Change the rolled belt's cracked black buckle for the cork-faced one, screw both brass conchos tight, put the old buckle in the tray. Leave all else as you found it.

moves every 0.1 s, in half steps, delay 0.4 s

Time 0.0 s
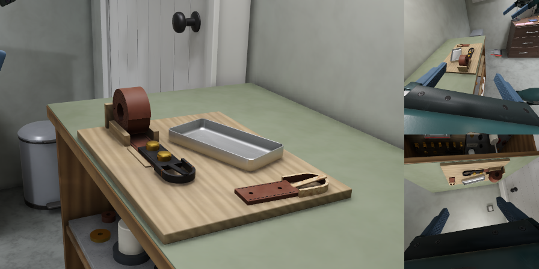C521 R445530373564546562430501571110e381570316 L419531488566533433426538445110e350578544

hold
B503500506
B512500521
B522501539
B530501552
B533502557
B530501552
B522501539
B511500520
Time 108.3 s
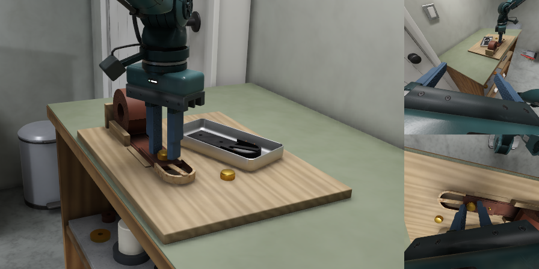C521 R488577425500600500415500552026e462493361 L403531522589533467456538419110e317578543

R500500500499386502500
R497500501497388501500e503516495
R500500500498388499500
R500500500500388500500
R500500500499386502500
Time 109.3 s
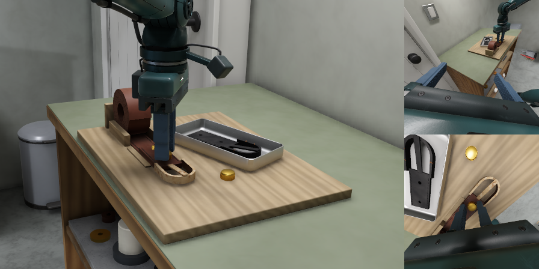C521 R488577425500600500493500400026e463500358 L403531522589533467456538419110e317578543

R500500500497432501500
R500500500500474500500
R500500500500496500500
R500500500500500500484
hold
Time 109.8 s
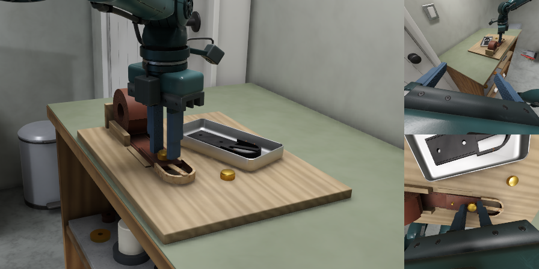C521 R488577425500600500579500439026e463503357 L403531522589533467456538419110e317578543

hold
hold
hold
hold
R500500500500546500500
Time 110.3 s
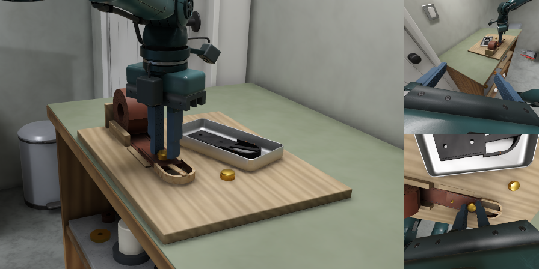C521 R488577425500600500582500443020e463502357 L403531522589533467456538419110e317578543

R500500500502592501500
R501500498503610499500e498500499
R501500498501612498500
R501500498500612500500
R501500498502612501500
R501500498501612498500e498498499
R499500497501612498500
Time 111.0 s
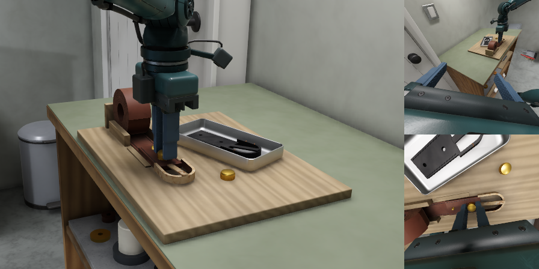C521 R488577425500600500551500414019e463501357 L403531522589533467456538419110e317578543

R498500499501612498500
R498500499503610499500
R498500499502612501500
R498500499500614500500
R498500499500612500500
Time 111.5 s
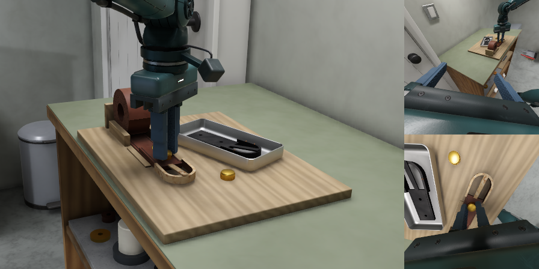C521 R488577425500600500454500411019e463500358 L403531522589533467456538419110e317578543

R498500499501612498500e498490504
R499500502501610498500
R499500502501610498500
R499500502500610500500
R499500502500614500500
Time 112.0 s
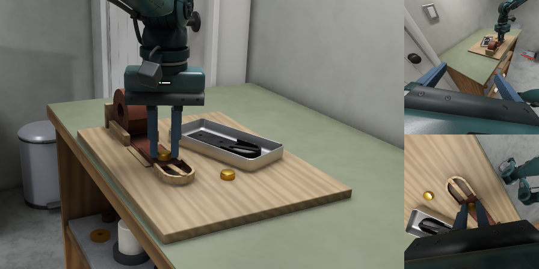C521 R488577424500600500400500502019e462496359 L403531522589533467456538419110e317578543

R499500502501612498500e497482510
R499500502501612498500
R500500500500610500500
R500500500500610500500
R500500500500612500500
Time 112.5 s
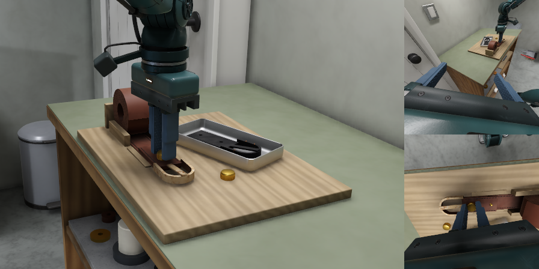C521 R488577425499600500449500586019e461492361 L403531522589533467456538419110e317578543

R502500501500612500500
R502500501500612500500
R502500501500612500500
R502500501501612498500e491472525
R502500501501604498510
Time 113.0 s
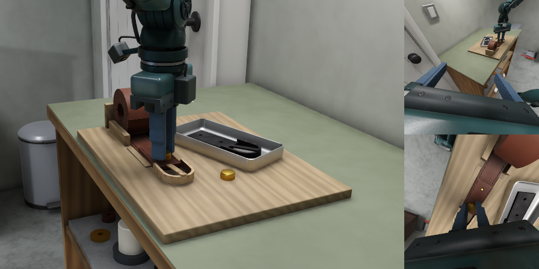C521 R488577425500600500546500589019e460486365 L403531522589533467456538419110e317578543

R501500498500568500506
hold
hold
R500500500500492500500
R499500502500454500500
